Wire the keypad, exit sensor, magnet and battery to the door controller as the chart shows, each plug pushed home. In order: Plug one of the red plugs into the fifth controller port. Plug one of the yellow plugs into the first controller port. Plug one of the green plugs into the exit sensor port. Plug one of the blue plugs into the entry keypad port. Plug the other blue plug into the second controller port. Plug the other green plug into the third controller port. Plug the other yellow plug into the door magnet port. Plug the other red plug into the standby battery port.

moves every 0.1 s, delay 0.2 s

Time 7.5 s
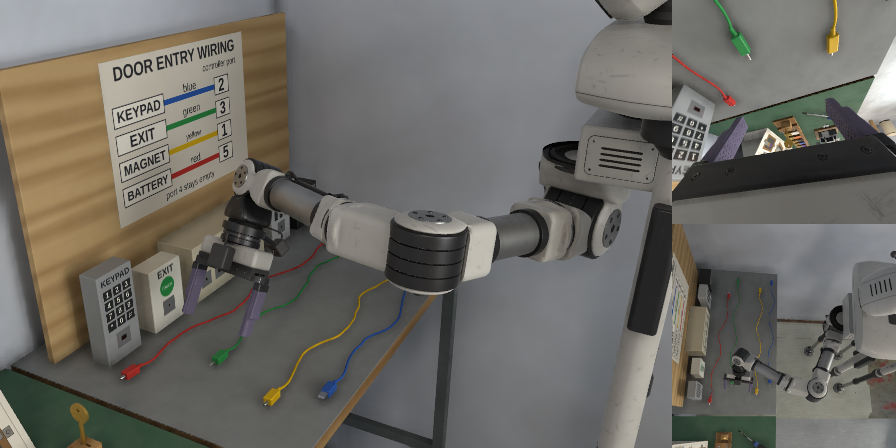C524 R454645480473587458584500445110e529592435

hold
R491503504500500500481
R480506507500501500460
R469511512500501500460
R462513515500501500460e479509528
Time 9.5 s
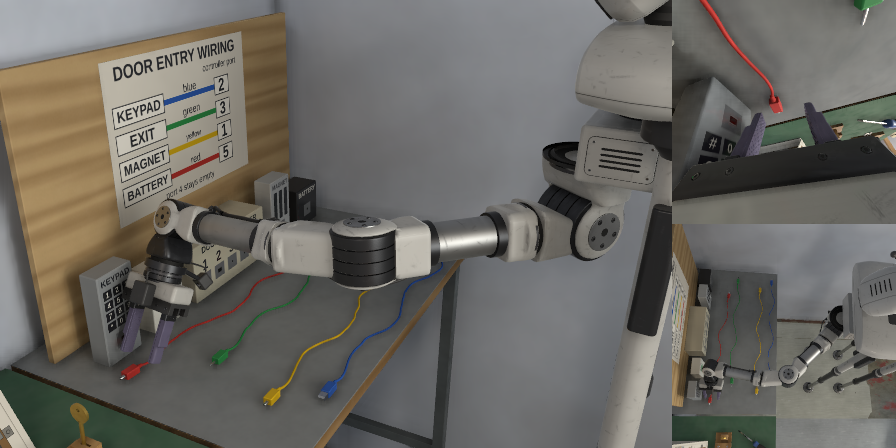C524 R419668487473587458584500446056e511607463

R499512499500500500500
R499506500
R500502500
hold
R500501500500500500460
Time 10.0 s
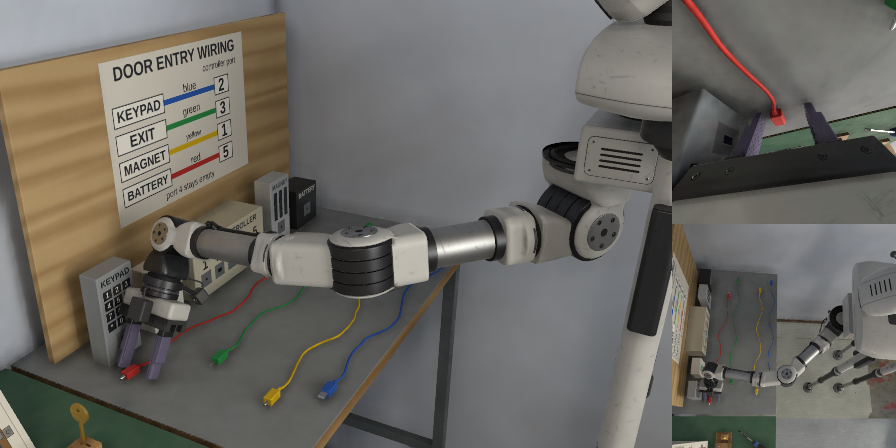C524 R418672486473586458584500446056e511610464

R500501500500500500460
R500501500500500500460
hold
R501501499500500499460
R501501499500500499469
Re500496501
hold
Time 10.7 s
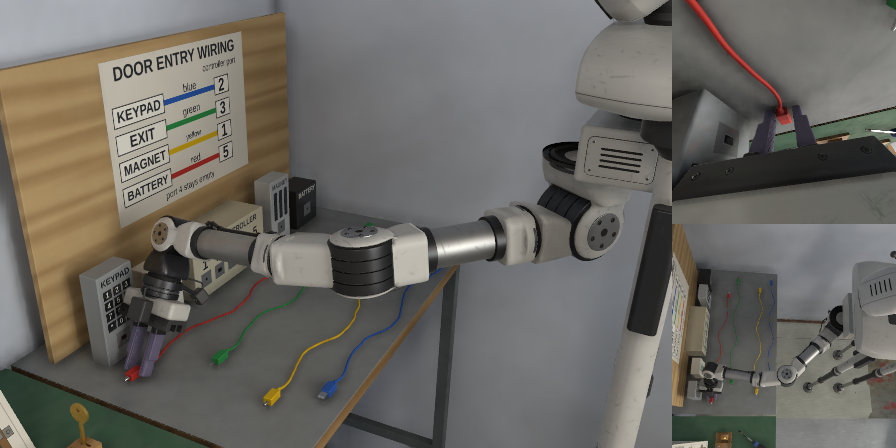C524 R418672486473587458584500446015e511610464

hold
hold
hold
hold
R503490502500501500500
R507479505500503500500
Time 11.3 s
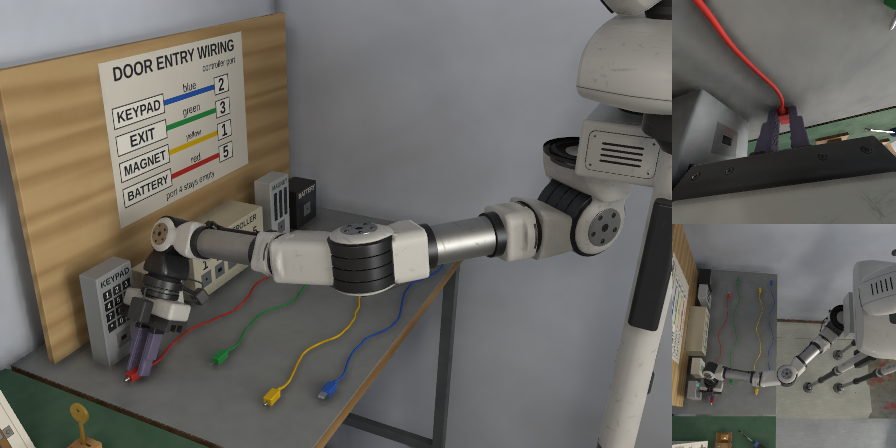C524 R418672486473586458584500446015e511609464

R519475517500510500500
R531480530500517500500
R539484538500522500500
R542485541500524499500e511482478
R544485543500525499500e510481482
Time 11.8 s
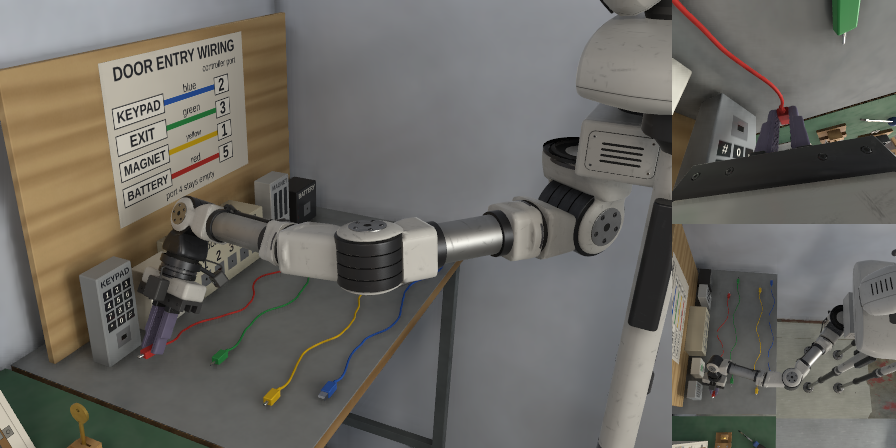C524 R430663497464586465570500429015e515604453

R544486544500525499500e507487488
R541488548501525499500e504491494
R537489551500525499500e500492501
R534491555500525500500e496495508
R530493558500525500500e492497516
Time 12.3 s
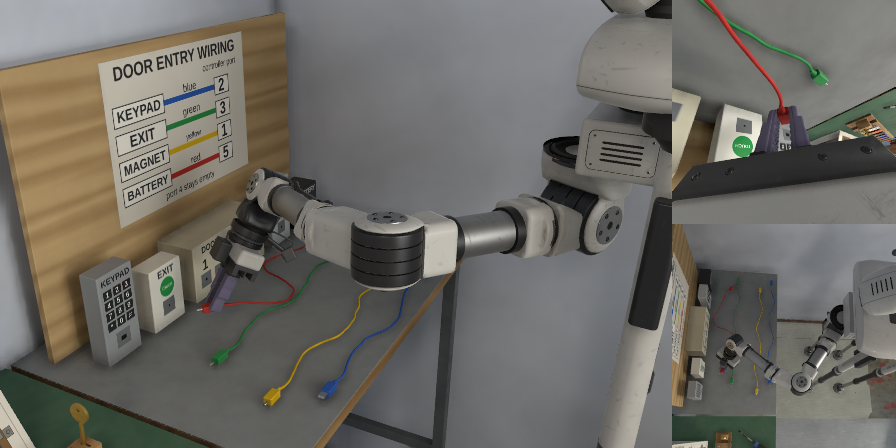C524 R450656519453586482536500407015e518597449

R525496560500524499500e489500522
R521498562500523499500e487502528
R517501564501522500500e487501532
R514503564501522500500e487503537
R512503563500521500500e488505538
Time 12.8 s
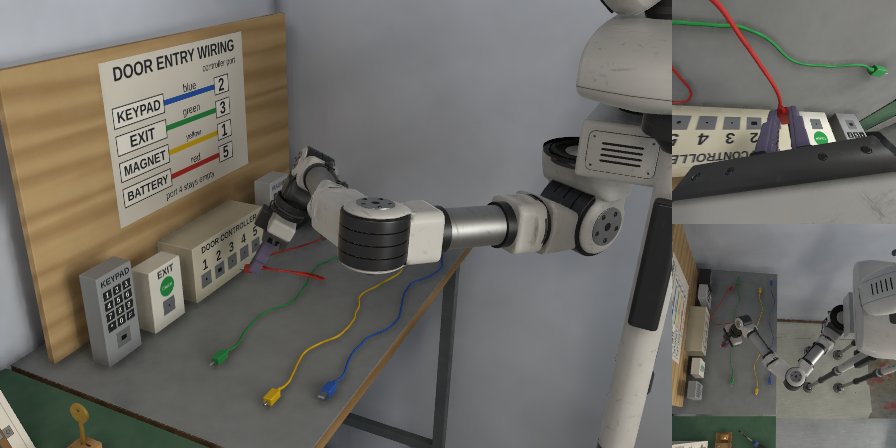C524 R464653550450587503493499400015e512596461

R510504559500520500500e490506537
R507511548500517500500e493509530
R504517535501512500500e496512521
R501520522501508500500e497513514
R499519512e497511507
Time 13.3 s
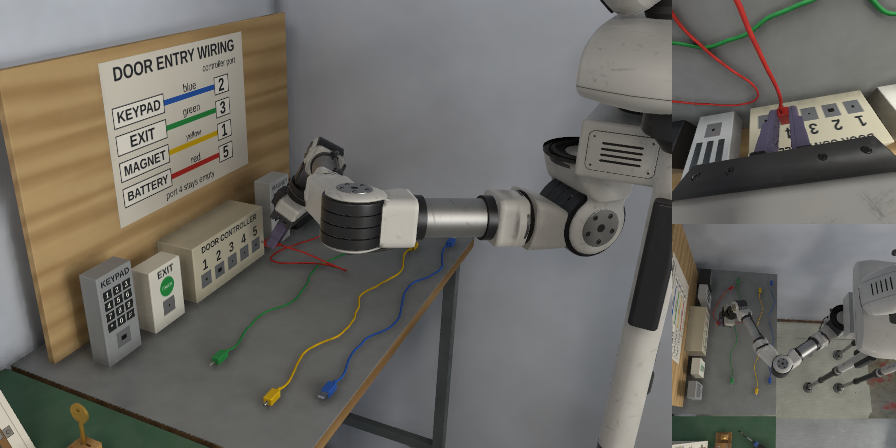C524 R469657580454587520459499409015e507600479

R499511506500502500500
R500507501
hold
hold
hold
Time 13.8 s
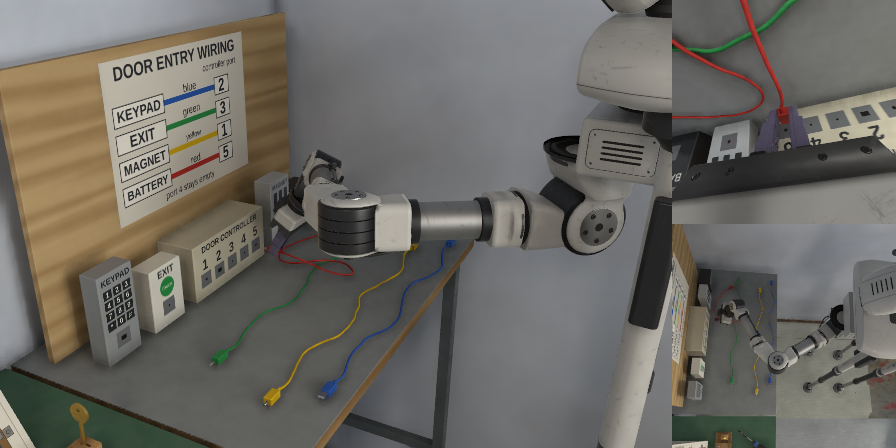C524 R469664585455587523454500411015e507603481

R497499504
R496500508
R496500509
R496500507
R496500504
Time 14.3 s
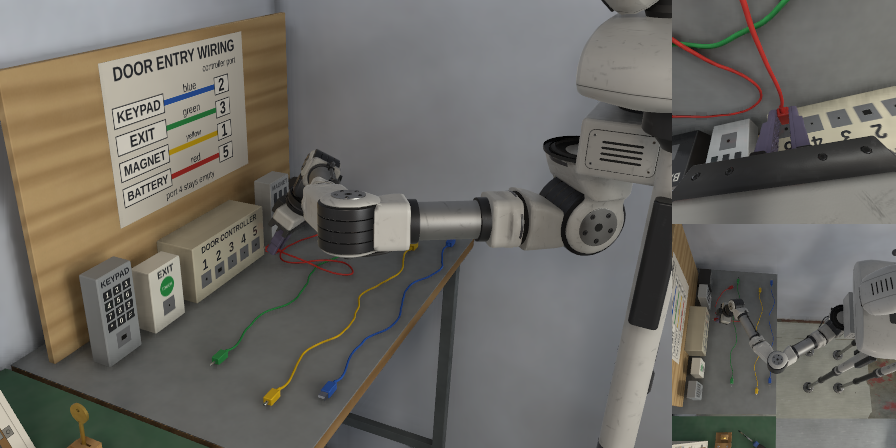C524 R468664587456587523454500411015e506604484

R495500503
R494500503
R494500504
R494500504
R493500503
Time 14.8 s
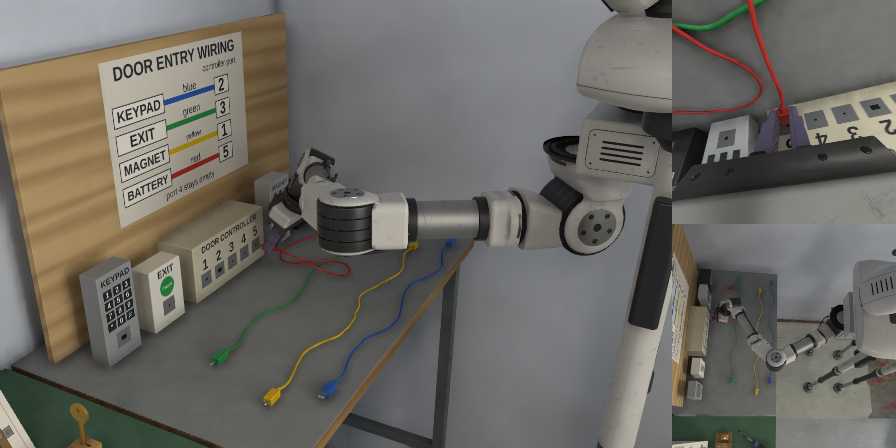C524 R465664589455587523454500411015e506604486

R493500503
R492499504
R491500505
R490500505
R492500504
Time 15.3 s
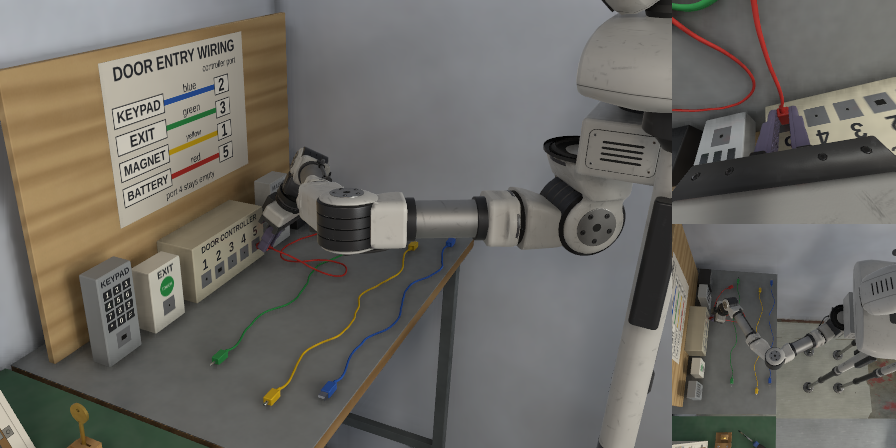C524 R463664590456587522454499411015e506605489

hold
hold
R498500501
R501500500
R501500499
hold
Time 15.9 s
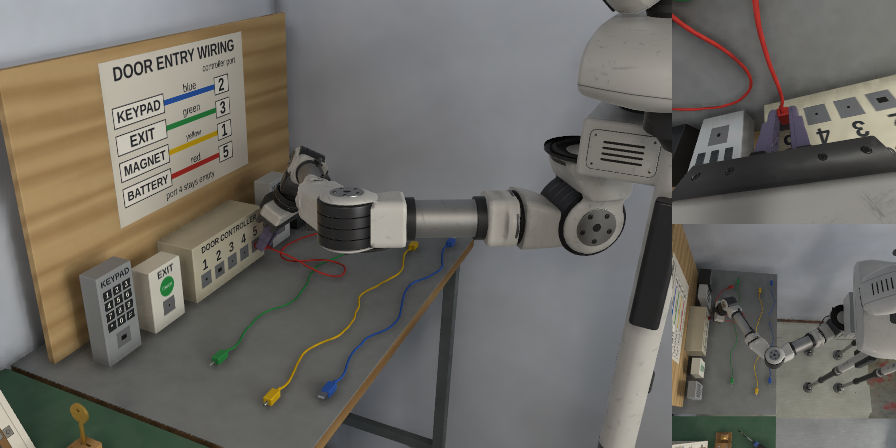C524 R462664591456587522454499411015e506605489

hold
R501499500500500500517
hold
hold
hold
hold
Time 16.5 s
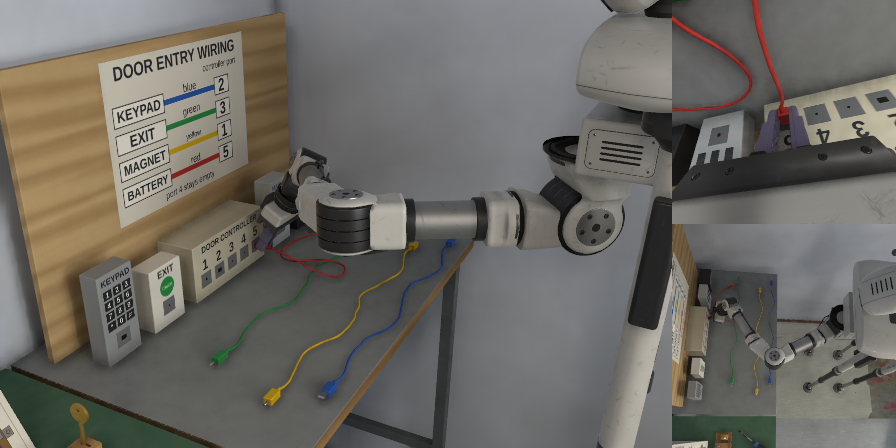C524 R462664591455586523454500411032e506605488

hold
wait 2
R503489495500499500500
R506479488500496500500
R508479468500489500500e502486477
R509486449500482500503e505485463
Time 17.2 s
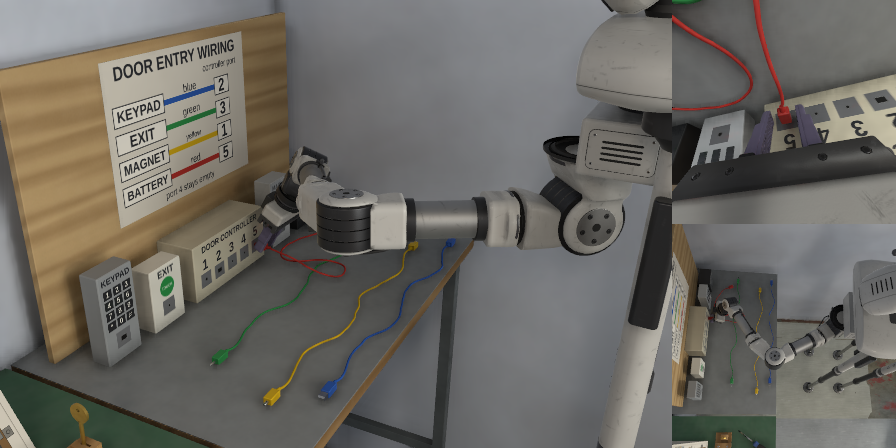C524 R463661589455586523455500411032e506603486

R509490437500478500500e507490459
R510493433500476500500e510491456
R510492432500475500500
R510495431500475500500
R509496431500475500500e516496460
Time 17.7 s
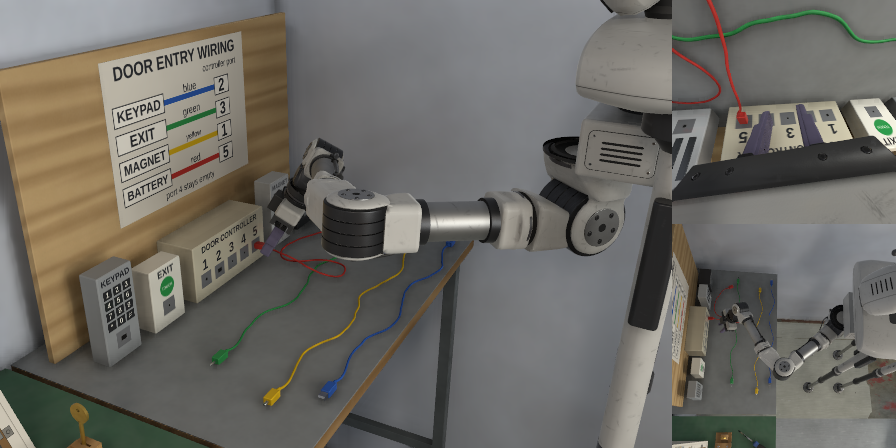C524 R468654561450586506488500401035e511598465

R510498430499475500500e519493459
R510499430499475500500e521495460
R511501430500475499500e524499460
R511502431500475499500e525501463
R511503431499474499500e527501463
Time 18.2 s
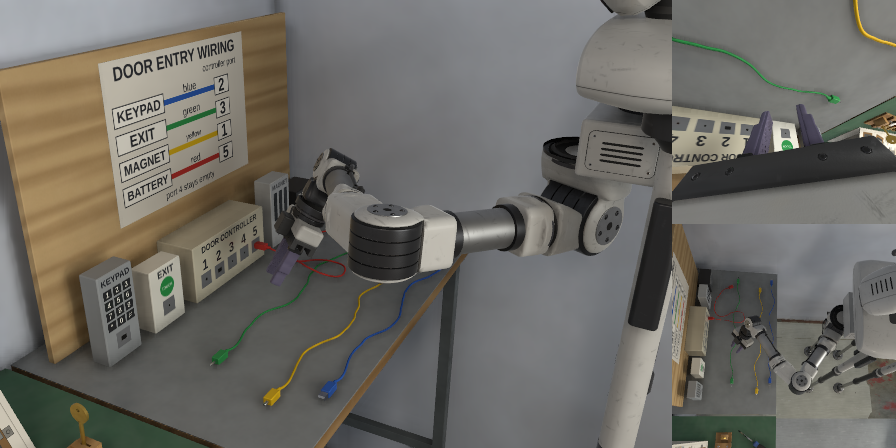C524 R474653521453586482537501407035e522596443

R510504431499474500500e529501465
R510507432500475500500e531504467
R507513438500477500500e529507471
R505518448500479500500e522509480
R502519463499484500500
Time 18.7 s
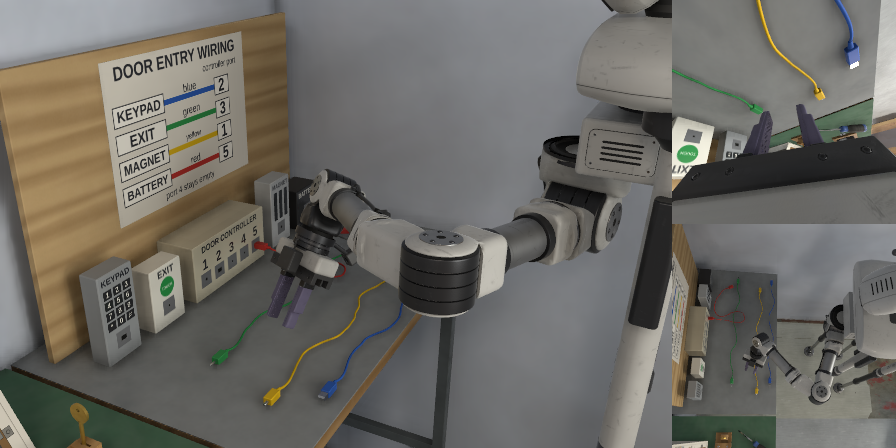C524 R479655489464587465571501429035e537598425

R500516476499490499500
R500510488500495500500
R500503495500498500500
hold
hold
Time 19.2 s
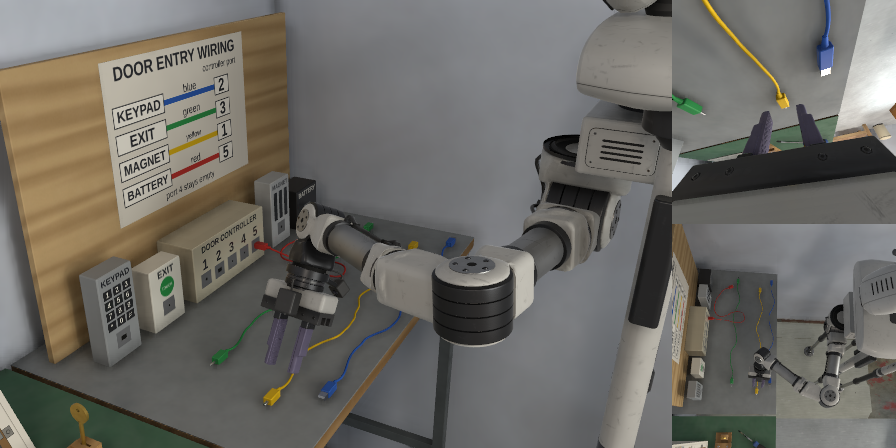C524 R480663474473587458584500446035e542601421

hold
R497508497500497500500
R494516494500494500500
R492520493500493500500
R493518494500494500500
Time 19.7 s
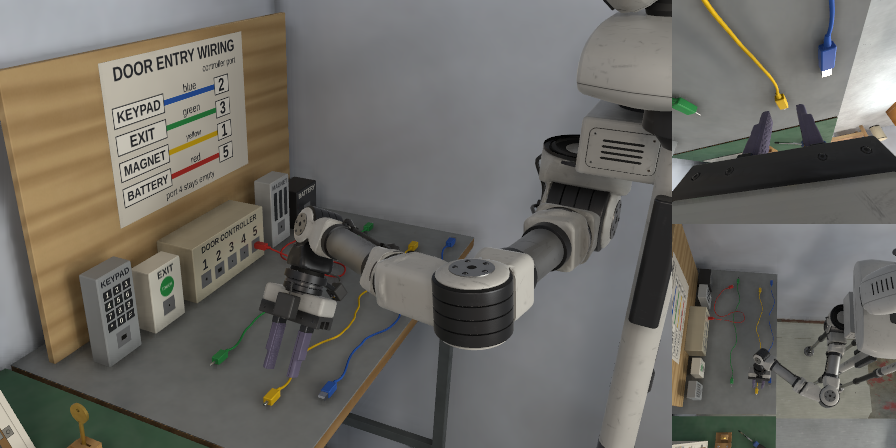C524 R478666473475587457586500450035e541604421

R496515496
R499511498
R500506499
hold
hold
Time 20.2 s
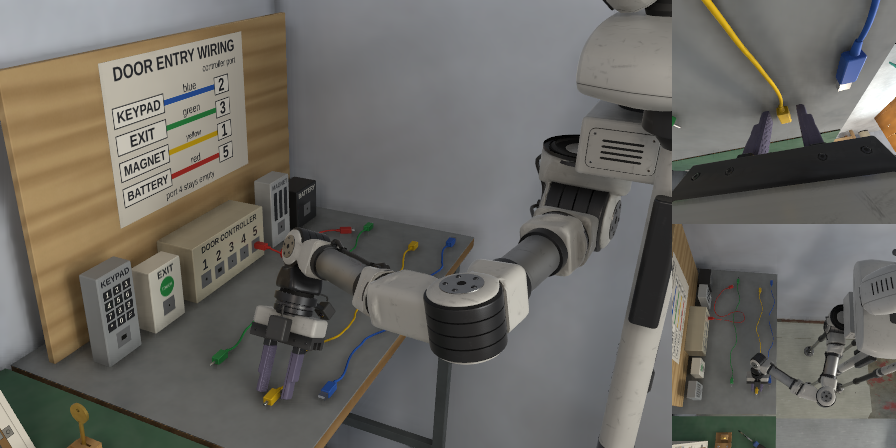C524 R476673470477587455589500454035e540608422

R500500501500500500465
hold
hold
hold
hold
hold
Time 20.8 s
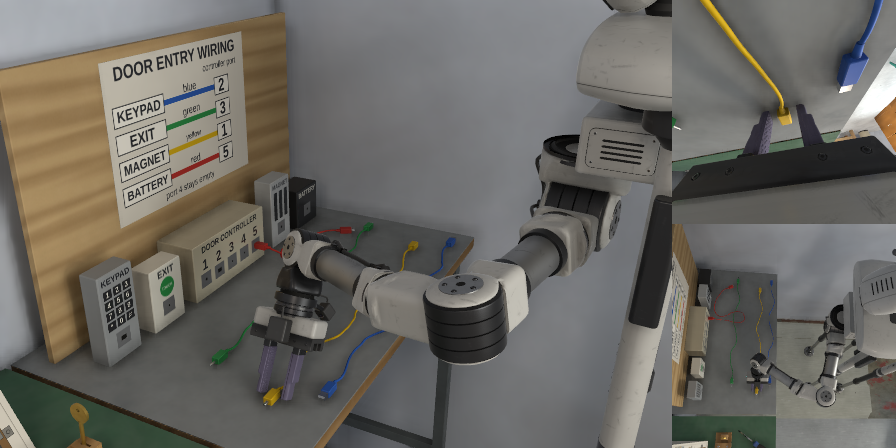C524 R476673471477587455589500454028e540608422

hold
hold
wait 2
R499489502500501500500
R497478506500504500500
R493476517500512500500
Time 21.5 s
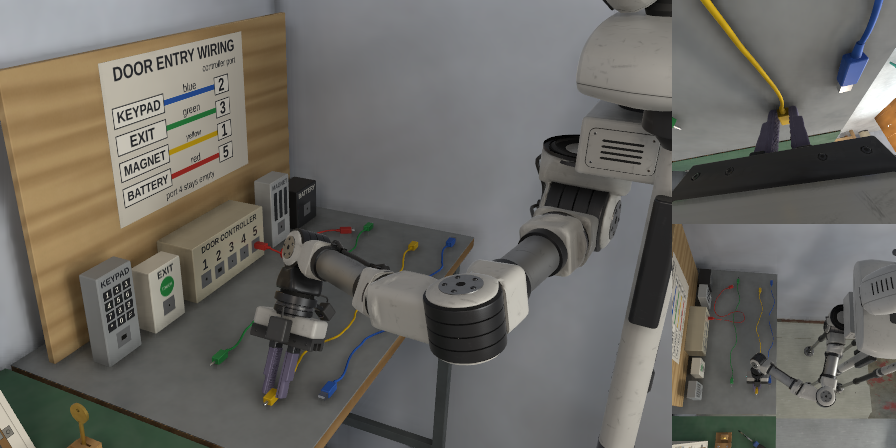C524 R476670471477587456588500453015e540607422

R488480529500521500500
R485483537500526500500
R484484541500528500500e488485511
R484485542500528500500e488484512
R484485543500528500500
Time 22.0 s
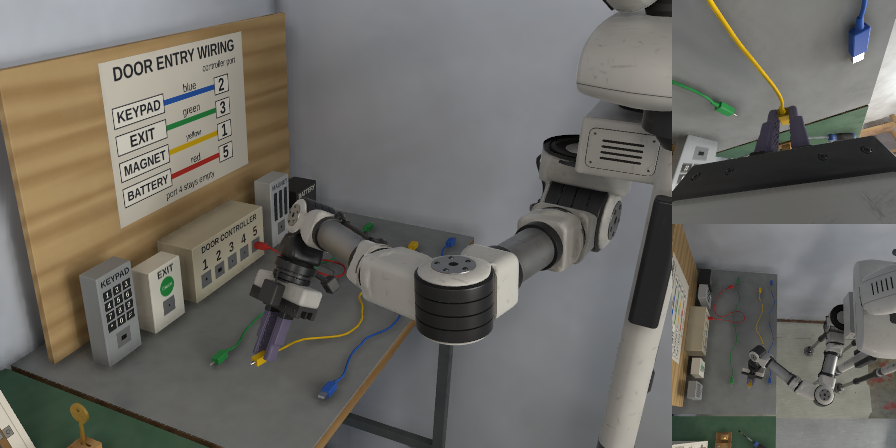C524 R470661486463587467566500425015e535601426

R483487543500528500500
R482489543500529500500
R482493545501529500500e487498515
R482496547501528500500e486497517
R481499548500528500500
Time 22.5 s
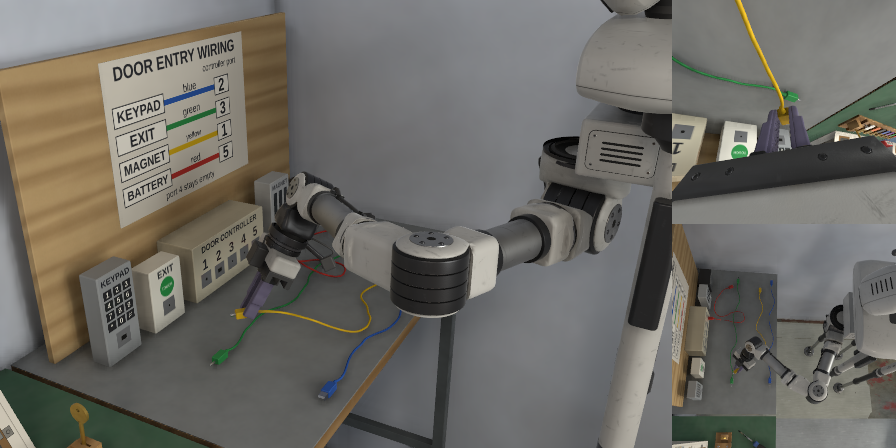C524 R460654512451587492515500401015e529598433

R481502549500529500500
R481502549501528500500
R483505547501526500500e484507524
R486512540500521500500
R489519531500516500500
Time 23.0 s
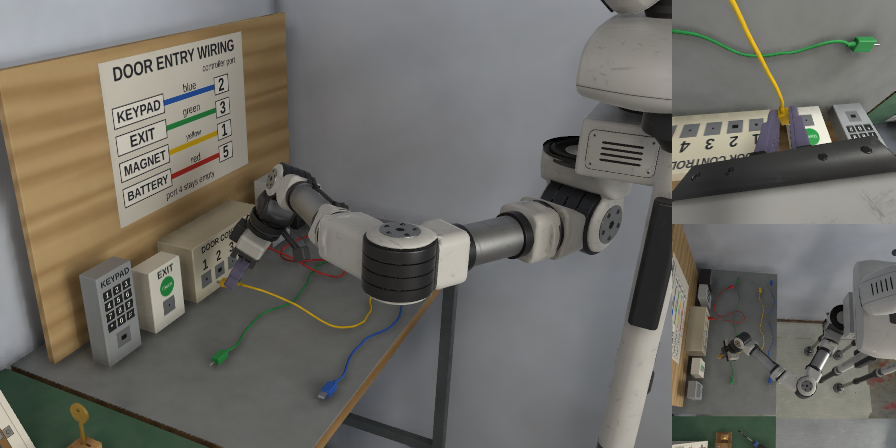C524 R450655537453586517466500406015e520600445

R494522520500510500500
R497520511500505500500
R499512505
hold
R500501500
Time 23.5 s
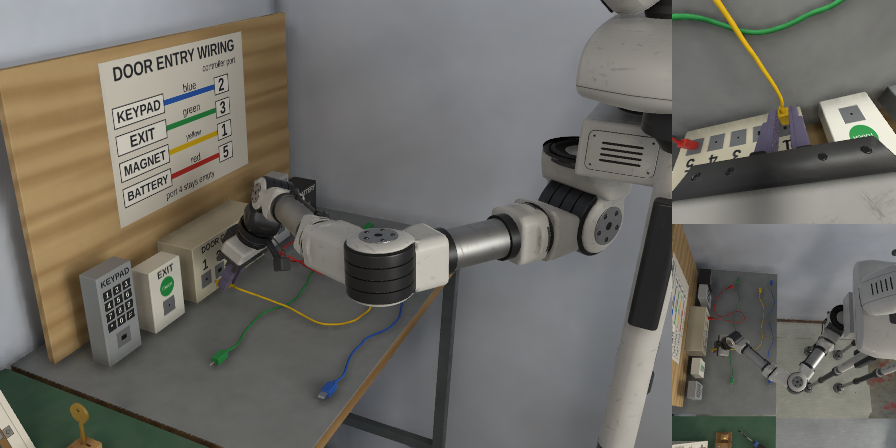C524 R448664545455587523454499411015e516606451

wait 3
R499500503
R498500505500500499500
R498500506
R497500505
R496500505
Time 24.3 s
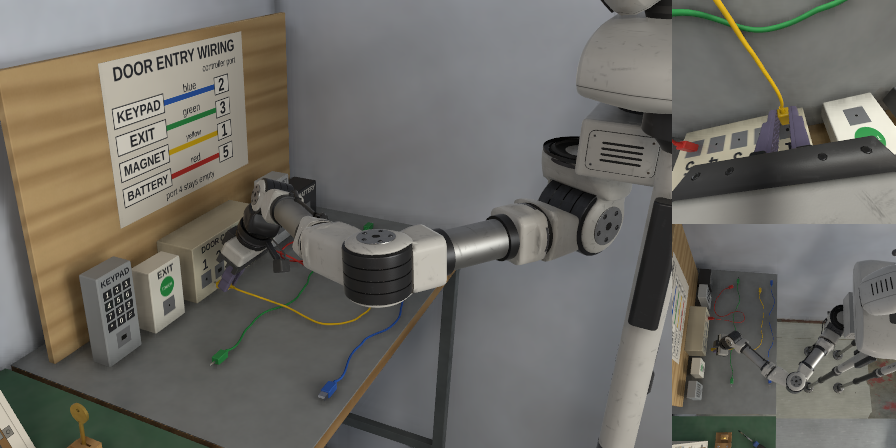C524 R447664547456587522454500411015e515607453

R494500504
R494500503
R494500503
R494499503
R493500503
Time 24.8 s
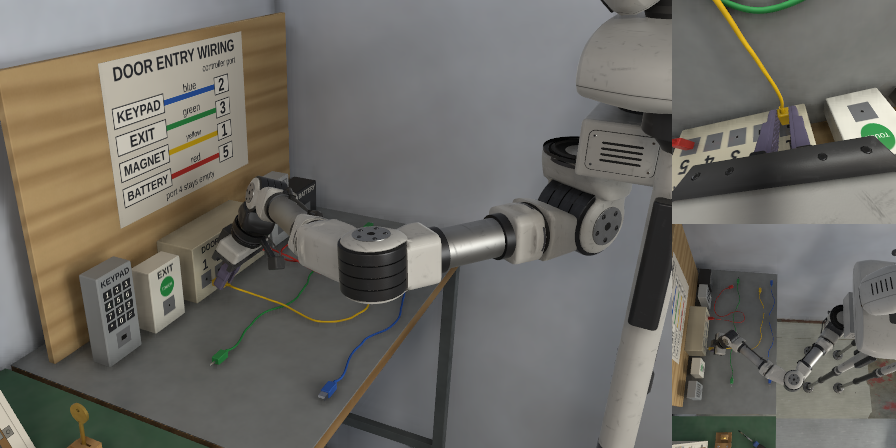C524 R445664549456587522454500411015e514607456

R493500504
R492501504
R491501505
R490501505
R492501504
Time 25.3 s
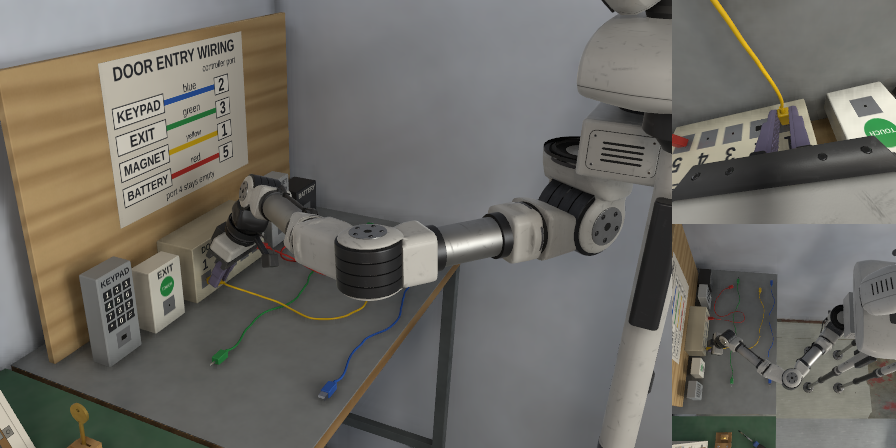C524 R442664550457587522454500411015e513607459

hold
hold
R497501501
R501501499
R502501499
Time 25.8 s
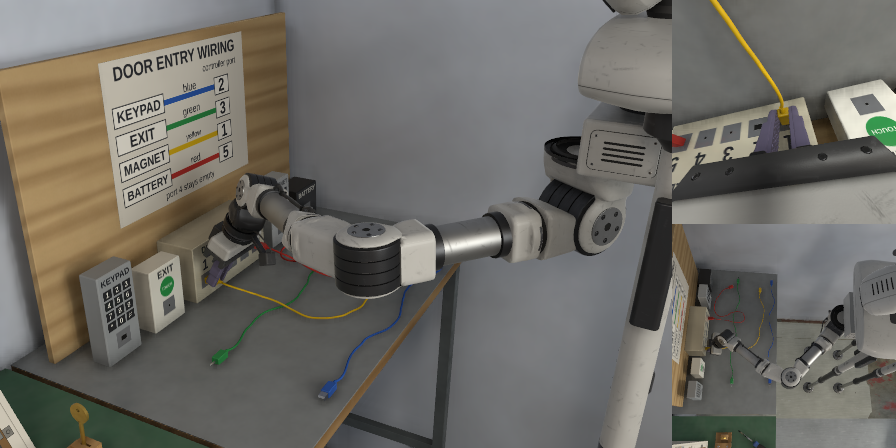C524 R441664550457587522454500411015e513608459

hold
hold
R501500500500500499517
hold
hold
hold
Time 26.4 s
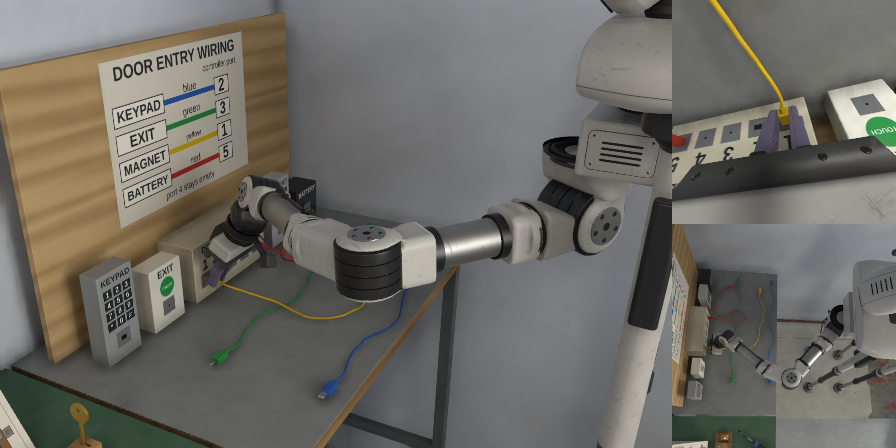C524 R441664550456587523454500411015e513608458

hold
hold
hold
hold
R503489497500499500500
R506478492500496500500
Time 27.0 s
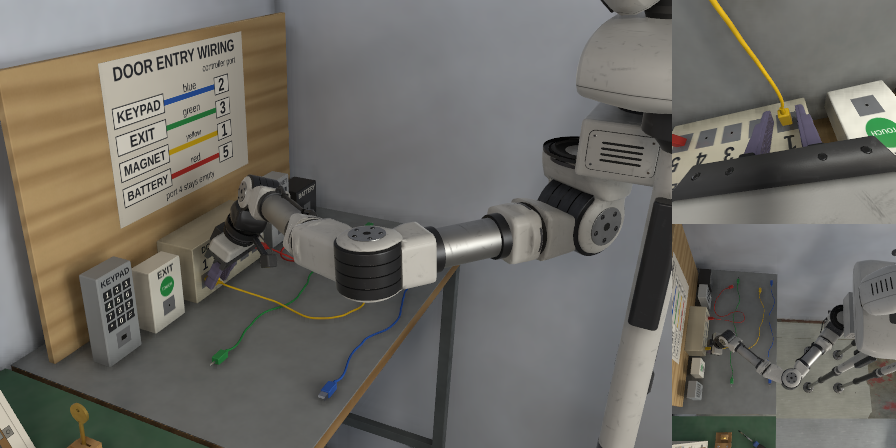C524 R442664550456587523454500411032e513608458

R508478484500487501500e504485490
R507485477500478501503e504486491
R507490473500473500500e503487494
R507492471500471500500e502488497
R508493470499471500500
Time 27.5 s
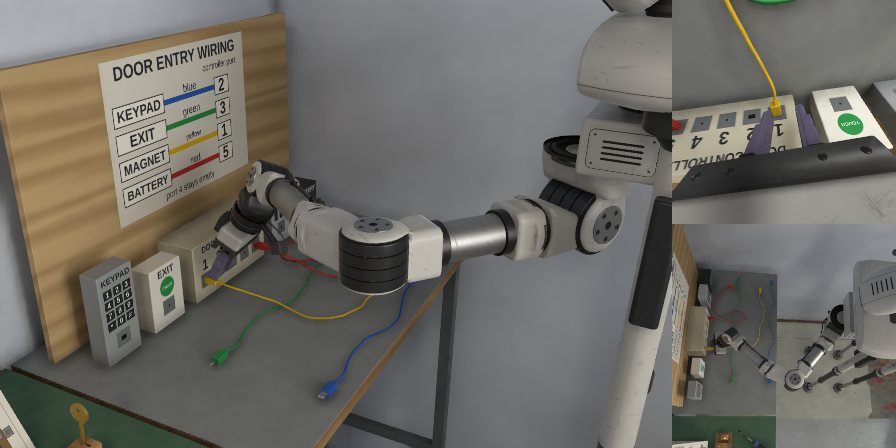C524 R445655541451587510480500402035e515602454

R508494470499471500500
R507496470500470500500
R507498470500470501500e500497500
R508501471500471501500e500497500
R508503471499471500500e500499500
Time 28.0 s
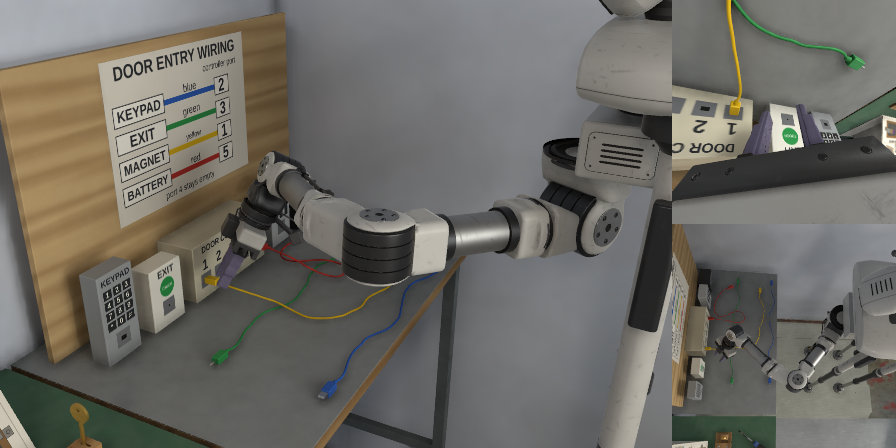C524 R449653527452587486529500404035e516599453

R508505470499471500500e499502502
R508506470500471500500
R507512469500473500500
R505518469499476500500e502503496
R502519474499482500500e502494497
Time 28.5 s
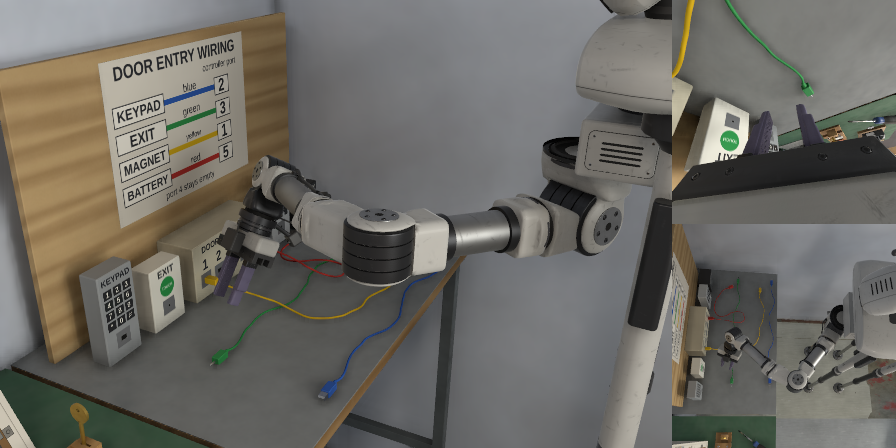C524 R454656510468587462576500435035e516601452

R501515482500489500500e501496498
R500510490500494500500
hold
hold
hold
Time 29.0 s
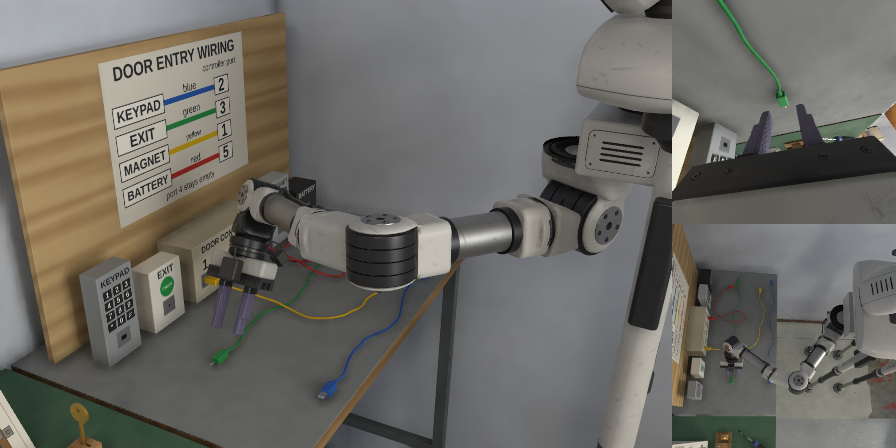C524 R454663501476586456588500452035e517600451

hold
hold
R498508497500499500500
R495516494500497500500
R494520492500496500500
R495519493
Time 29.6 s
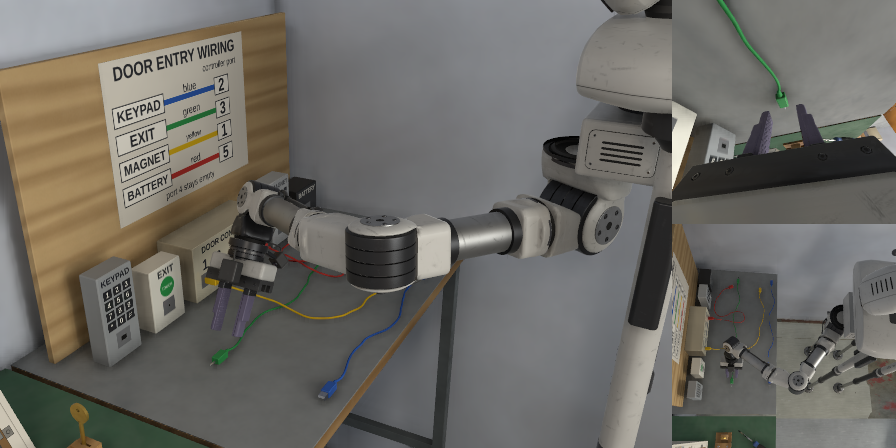C524 R454665500476586456588500453035e516602451

R497516496
R499511498
R500506500
hold
hold
